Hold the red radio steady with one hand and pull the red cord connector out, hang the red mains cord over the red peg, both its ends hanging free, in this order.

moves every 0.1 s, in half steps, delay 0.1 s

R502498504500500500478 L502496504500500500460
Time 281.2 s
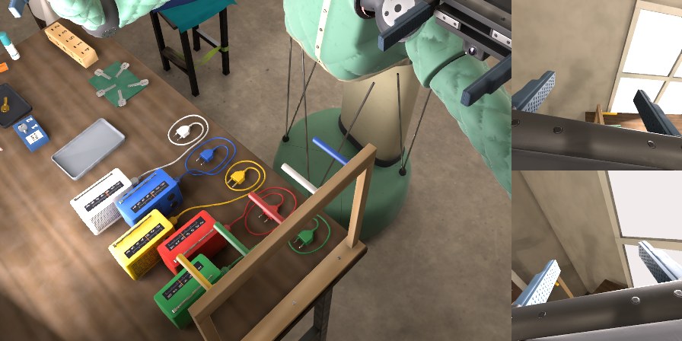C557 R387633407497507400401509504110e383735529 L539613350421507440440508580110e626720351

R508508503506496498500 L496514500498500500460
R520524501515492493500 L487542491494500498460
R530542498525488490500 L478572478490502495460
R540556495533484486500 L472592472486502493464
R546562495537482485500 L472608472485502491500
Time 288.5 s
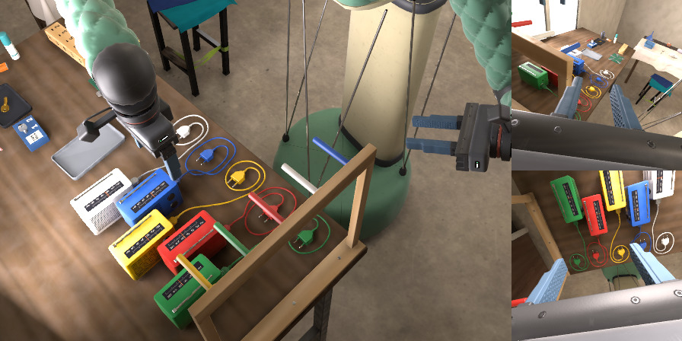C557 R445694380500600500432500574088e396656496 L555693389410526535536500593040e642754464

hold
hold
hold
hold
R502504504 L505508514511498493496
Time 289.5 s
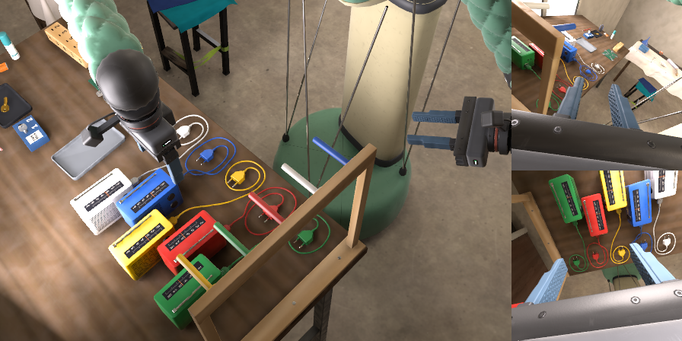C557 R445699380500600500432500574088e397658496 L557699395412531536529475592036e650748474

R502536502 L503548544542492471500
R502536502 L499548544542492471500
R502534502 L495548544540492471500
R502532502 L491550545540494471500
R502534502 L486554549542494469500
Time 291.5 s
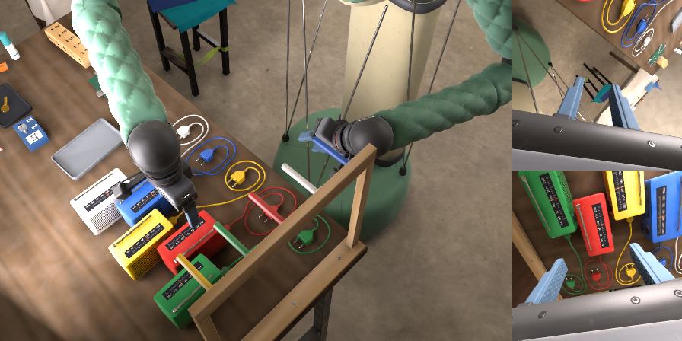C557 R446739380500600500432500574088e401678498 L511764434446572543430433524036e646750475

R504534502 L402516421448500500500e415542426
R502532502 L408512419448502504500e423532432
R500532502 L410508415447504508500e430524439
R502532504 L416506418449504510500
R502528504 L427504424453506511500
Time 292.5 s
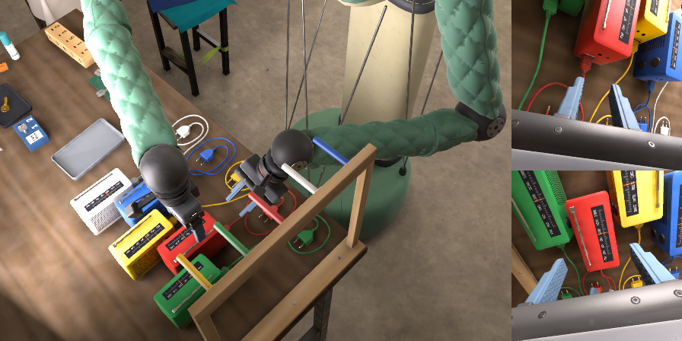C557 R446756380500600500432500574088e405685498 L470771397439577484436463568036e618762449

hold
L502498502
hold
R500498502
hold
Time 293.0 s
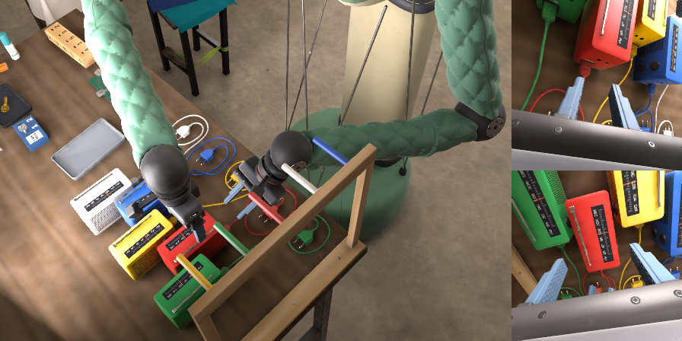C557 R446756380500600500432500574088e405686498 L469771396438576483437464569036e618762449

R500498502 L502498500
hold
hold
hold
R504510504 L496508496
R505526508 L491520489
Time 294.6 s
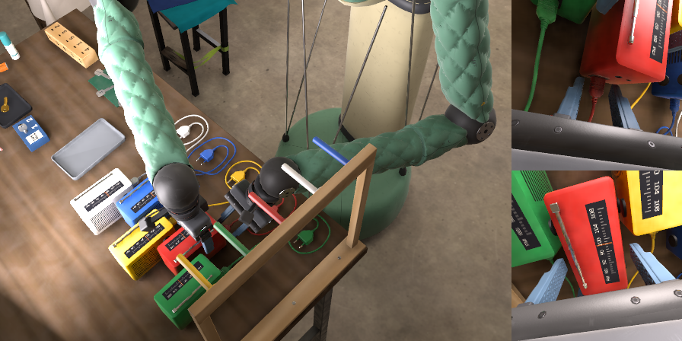C557 R448774381500600500432500574088e409694499 L463786391438576483437464569036e612763449

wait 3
R500496504
hold
hold
R502496502
hold
R502496502500500500467 L502498502500498500464
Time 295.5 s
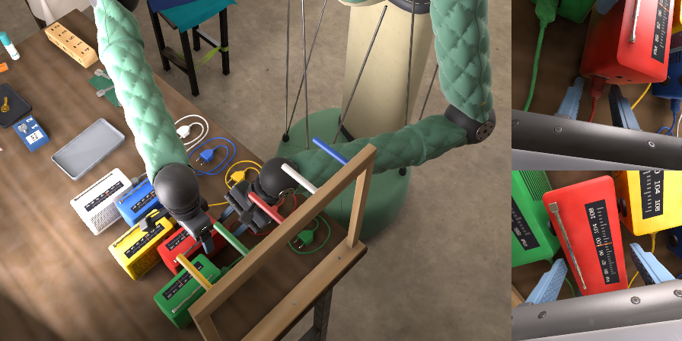C557 R448774381500600500432500574088e409694499 L463787391438576483437464569036e612763449

hold
L500496504500500500500
hold
L500496502
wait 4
L504496504
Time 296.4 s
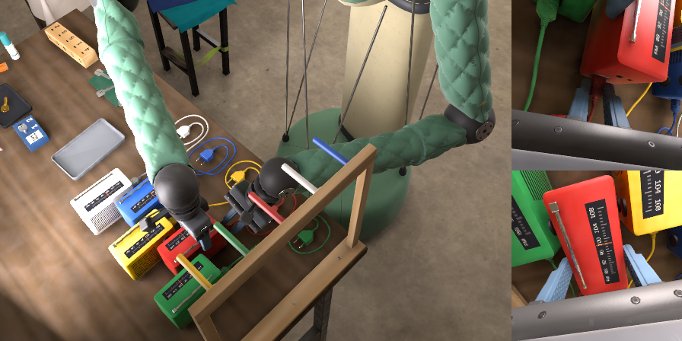C557 R448774381500600500432500574069e409694499 L463787391438577483437464569019e612764449

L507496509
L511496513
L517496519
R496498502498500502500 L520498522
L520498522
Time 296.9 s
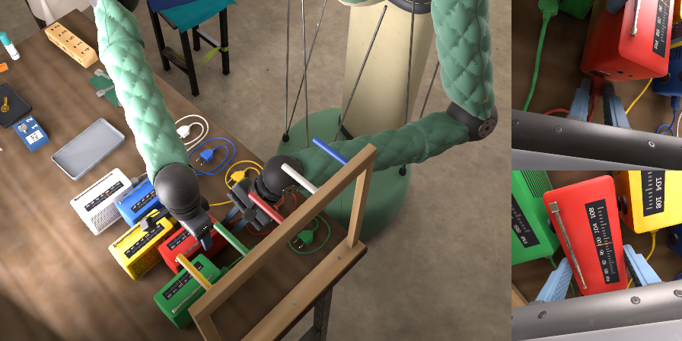C557 R449774382501600501432500573069e409694499 L465787393438576482437464569019e614763451

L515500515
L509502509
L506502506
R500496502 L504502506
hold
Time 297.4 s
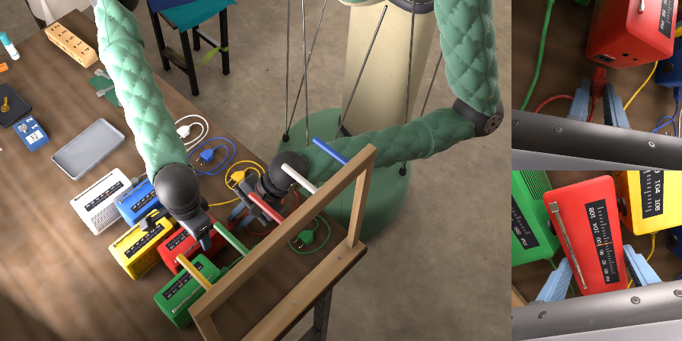C557 R448774382500600500432500574069e409694499 L468788395438576483437464569019e617763453

hold
hold
R500496502500500500516 L500496502500500500513
hold
hold
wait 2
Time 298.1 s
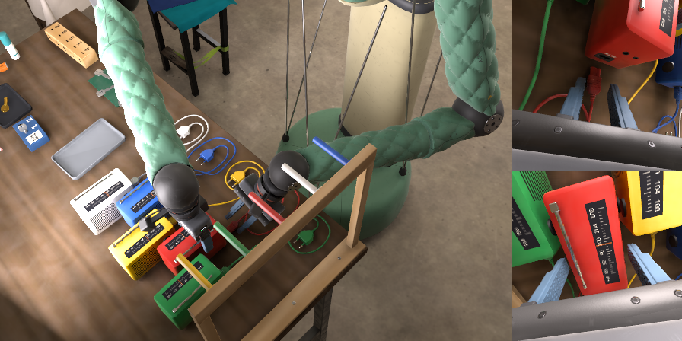C557 R448774381500600500432500574085e409694499 L468788395438576483437464569032e617763453

hold
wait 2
R502480502 L514474501
R502462502 L530450504
R502448502 L548442528504500502500
R506444504498500502500 L560446553508500505500
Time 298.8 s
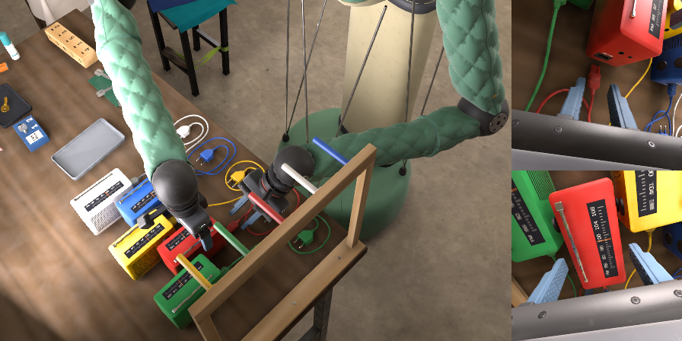C557 R448769381500600500432500574085e408692499 L472782396438576483437464569032e620761453

R521450512494498506500 L567460575512502507500
R541464521489494507500 L566476587516502507500
R556482526487492511500 L565488591518502507500
R564494529485492513500 L563494591516502507500
R572504531483492513500 L567502593516502505500e578454556
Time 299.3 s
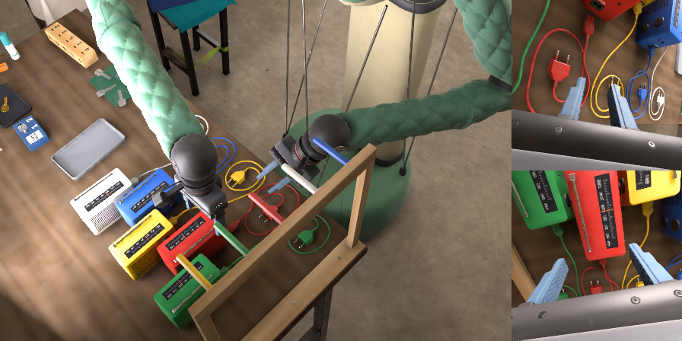C557 R458760385493599492429501571085e404688501 L489774417433574493440451564032e639754466

R570504531483492513500 L565510591518502505500
R570508531485490513500 L562524589518502505500
R570512529485490513500 L558538586518500503500
R572516531483492515500 L554552584518500503500
R570518531483492515500 L550562578516498503500e547454538
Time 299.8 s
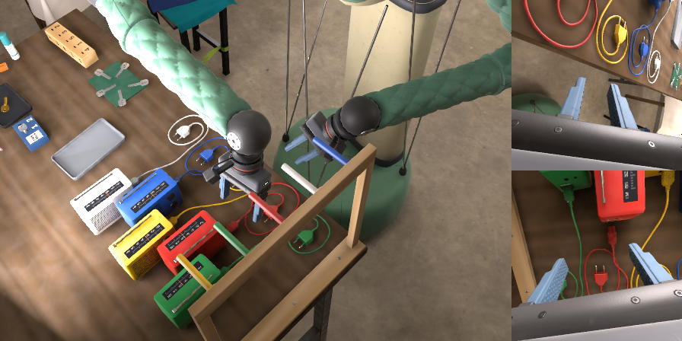C557 R476763393482595476423502564085e405692502 L506781440430571505443440556032e659740484

R568520529485492513500 L547570570514496501500
R566522529485490513500 L543574563514496501500
R566524531483490513500 L536570555512496503500
R568524531483492513500 L531562546510496503500
R560520527487494511500 L522546534508498501500
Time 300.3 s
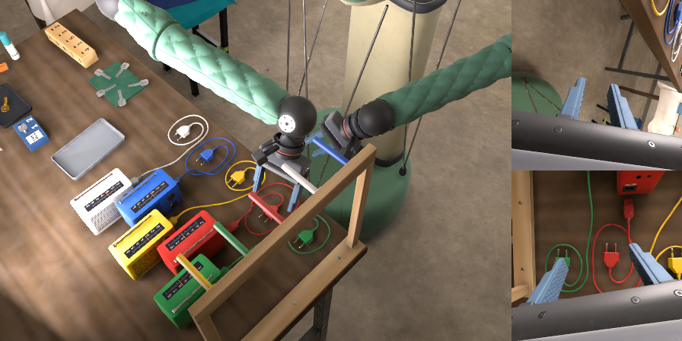C557 R494769401474588460418501557085e411698499 L517799456428568511443432546032e669729494

R551516522489494509500 L516532523506498500500
R537512517491494507500e521510486 L509516513
R527508514494496506500e515504487
R515502509
R506500504498500502500
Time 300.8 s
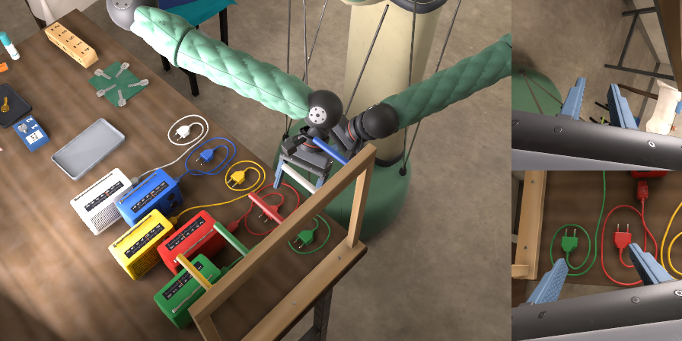C557 R505774405469582452416500554085e417703496 L520806461427568513443430543032e671727495

hold
hold
R500510504500496498460
R500524504502490498460
R500534504502488500460
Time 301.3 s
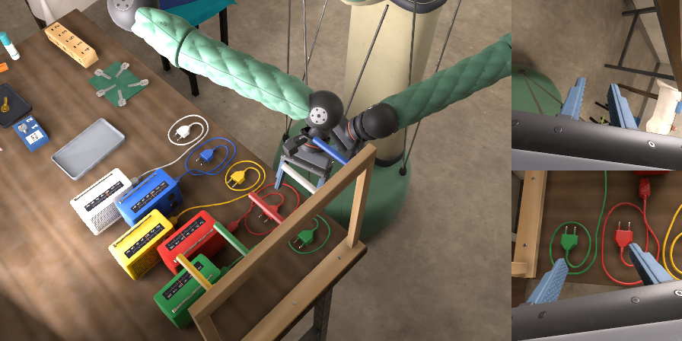C557 R505776405470582451415500552085e417703496 L520806460427568513443430543032e671727495

R500536504500488500460
R500536504500488498460
R500534502500490498469e500502504
R502530502500494500500
R502524502500496500500
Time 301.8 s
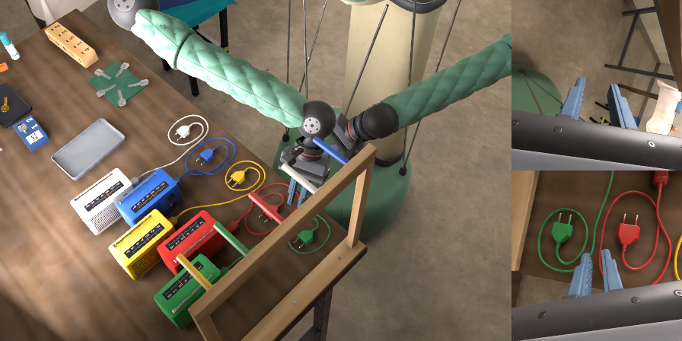C557 R505785405476583449410500543014e417705498 L520806461428568513442430543032e671727495

R500518504
R500512502
R500508502
R500504502
R500504502
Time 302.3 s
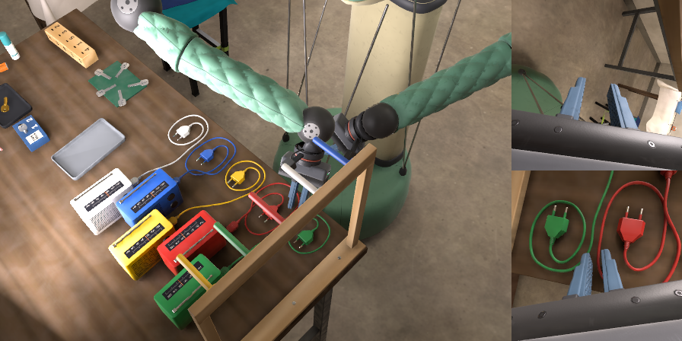C557 R505790405476583449409500542014e418707499 L520806461428568513442430543032e671727495

R502504502
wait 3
R500498502
R500500502
hold
hold
R500500504500500500485
hold
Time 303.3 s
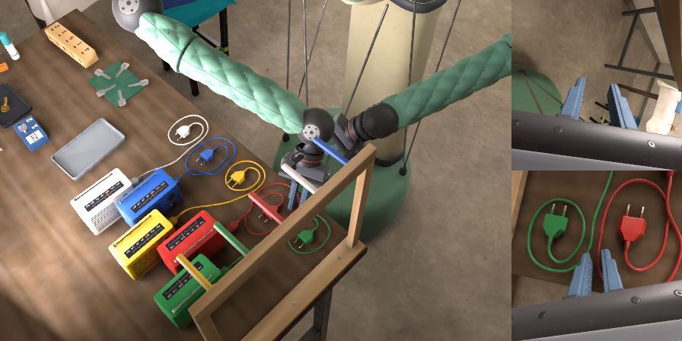C557 R505791405476583449409500542014e418708499 L520806461428568513443430543032e671727495

hold
hold
hold
hold
R496476498
R486452495500502500500e482472493
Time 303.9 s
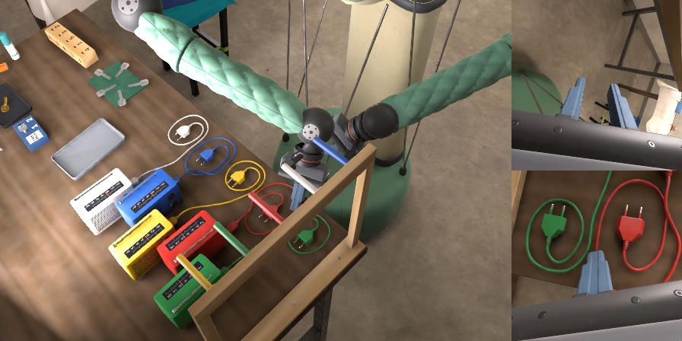C557 R505791406476583449409500542000e418708499 L520806460428568513443430543032e671727495

R469428492e468456496
R457422489498502500500e462450501
R467446492e474466504
R488478499
hold
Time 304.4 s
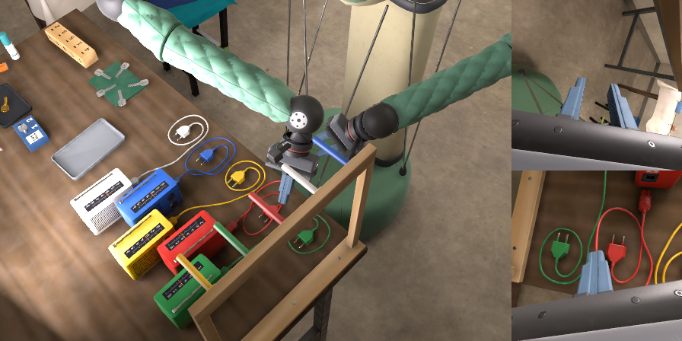C557 R497777403476582449410500544000e411698499 L520806461428568513442430543032e671727495

hold
hold
R500498502
hold
R498500502
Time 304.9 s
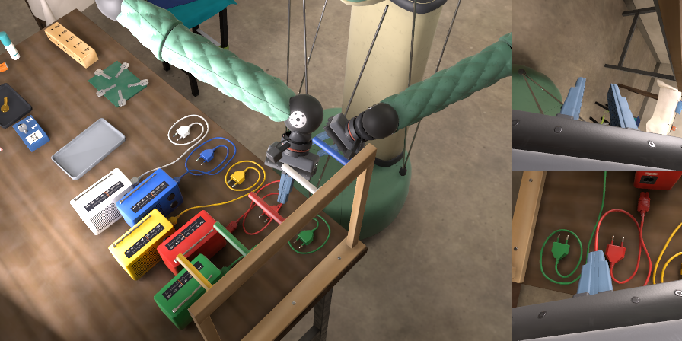C557 R497776403475582449410500544000e411698499 L520806460428568513443430543032e671727495

hold
hold
hold
R488476497
R474452494498502502500
R465434491e474458502
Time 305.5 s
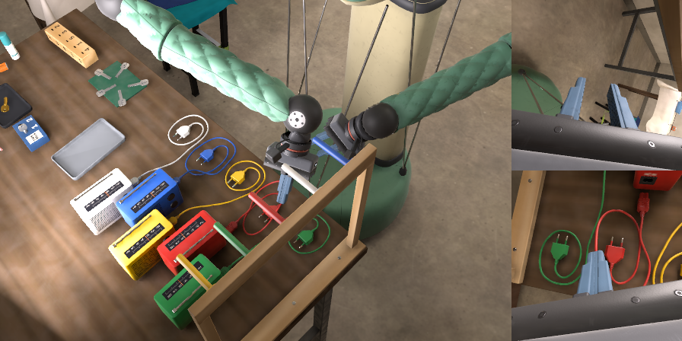C557 R496775403475582449410500544000e410697500 L520806460427568513443430543032e671727495

R461426491e470448502
R459414489498502500500e467446506
R459408489498504500500e469446506
R463404489e474444502
R465402491498504502500e474442502
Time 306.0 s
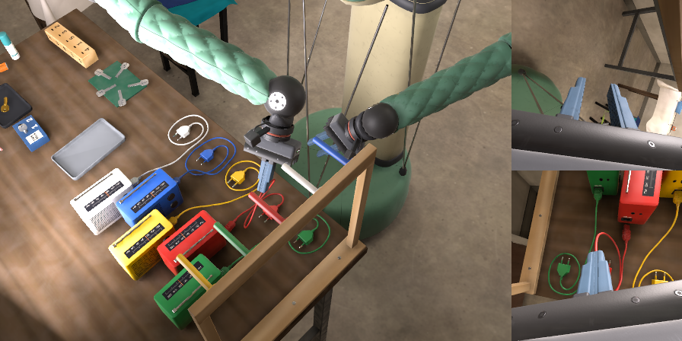C557 R486755399474582448411500546000e402684501 L520806461428568513442430543032e671727495

R469396492498504502500
R474394494498504502500
R478390496e482440499
R484394497498502502500e484438497 Le499502490
R490400499498504502500e490444493
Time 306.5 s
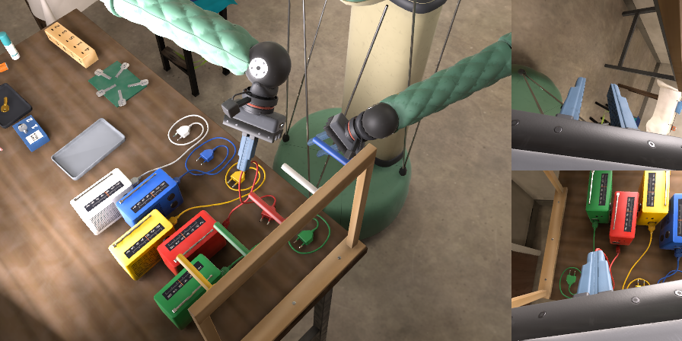C557 R478728397472580448412500548000e395669502 L520806461428568513443430543032e671727495

R494404500e492448493
R496414502498502500500
R498420502498502502500
R500428504
R500434502498502500500
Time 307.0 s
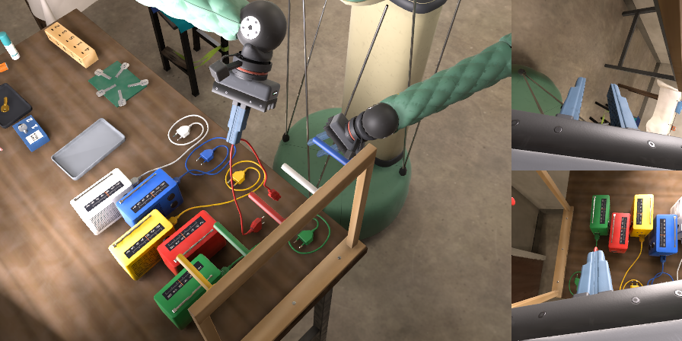C557 R476704396470579447413500550000e393655501 L520806460428568513442430543032e671727494

R500440502498504500500
R500444500e503464490
R501456482e507470484
R501468462
R502474450
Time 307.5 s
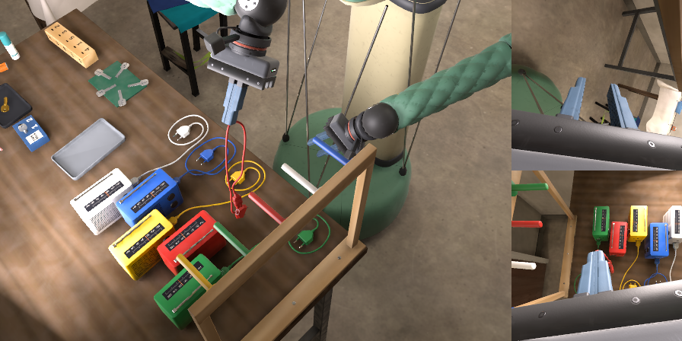C557 R476689395468579447414500552000e393647499 L520806461428568513442430543032e671727494

R502478448
R500482450
R500484450
R500486448
R502488448
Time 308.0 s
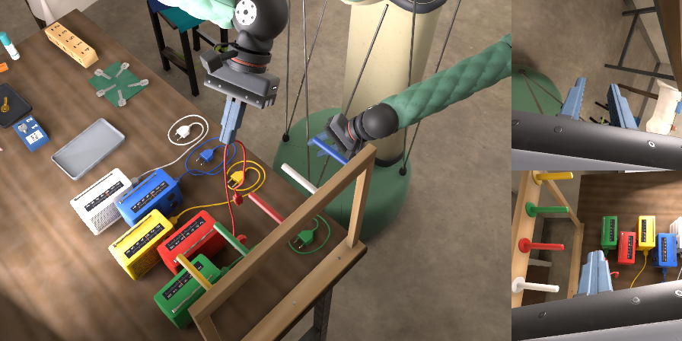C557 R476685380468579448414500552000e398644491 L520806460428568513442430543032e671727494

R502492452
R501496456
R500498474
hold
hold
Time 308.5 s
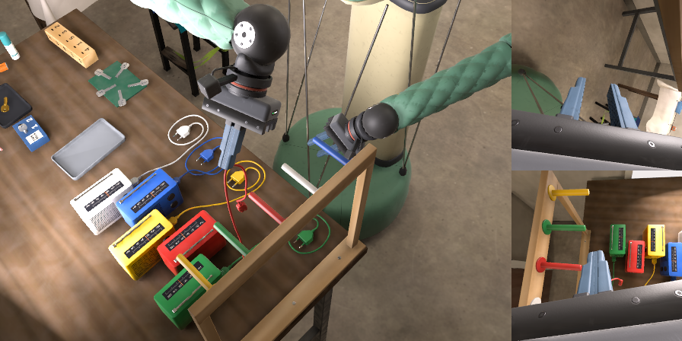C557 R476684368468579448414500552000e404644485 L520806460428568513443430543032e671727494

L500498504
hold
R502496502
hold
R504494502
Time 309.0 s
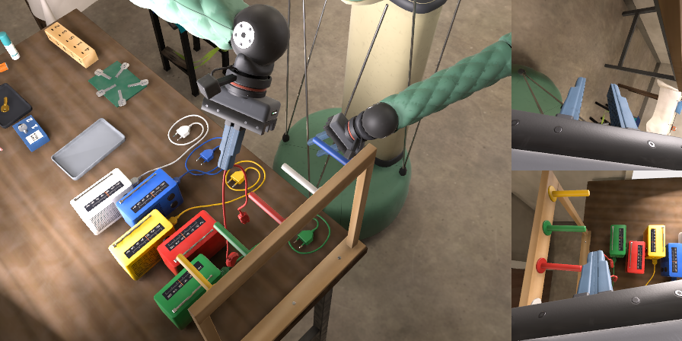C557 R476684368468579447414500552000e404644485 L520806461428568513442430543032e671727494

hold
hold
hold
hold
hold
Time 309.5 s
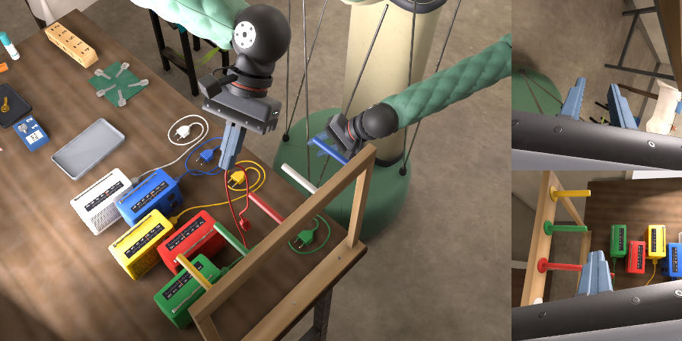C557 R476683368468579447414500552000e404644485 L520806461428568513443430543032e671727494

hold
hold
hold
hold
hold
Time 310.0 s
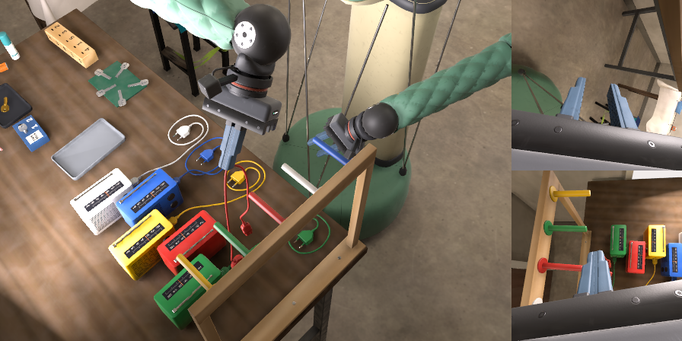C557 R476684368468579447414500552000e404644485 L520806461428568513443430543032e671727494

hold
hold
hold
hold
hold
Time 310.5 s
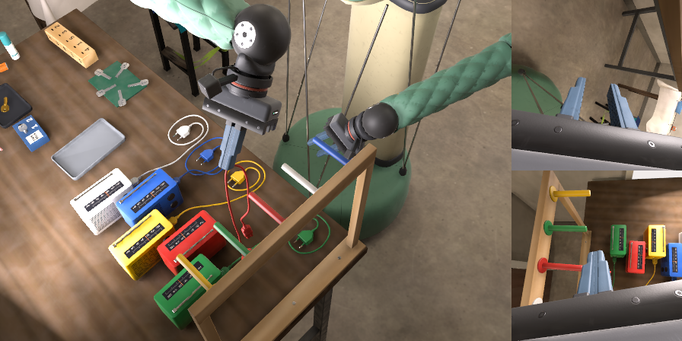C557 R476684368468579447414500552000e404644485 L520806461428568513442430543032e671727494

hold
hold
hold
hold
hold
